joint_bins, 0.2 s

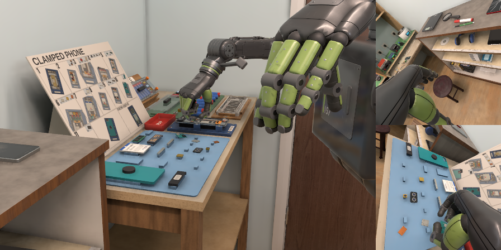R joints 85 94 -82 127 95 -55 -3, 368 -314 63, -1 1 -100, 80 59 0, 4, tips 18 33 106, 18 61 108, 6 43 74, -10 41 65, -21 39 59. L joints 168 80 -116 130 95 -115 73, 295 369 277, 0 1 -100, -83 -55 -1, 96, tips 15 12 123, 21 -106 124, 4 -106 125, -13 -107 122, -28 -104 102. Torso joints 286. Base. Camera 439 792 388, -4 -96 -29, -100 4 1

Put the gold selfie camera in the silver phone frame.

126 110 131 129 149 122 90 11 128 128 128 128 128 128 128 128 128 128 128 128 128 128 128 128 128 128 128 128 128 128 255 128 128 128 128 128 128 128 128 128 128 128 128 128 128 128 128 128 128 128
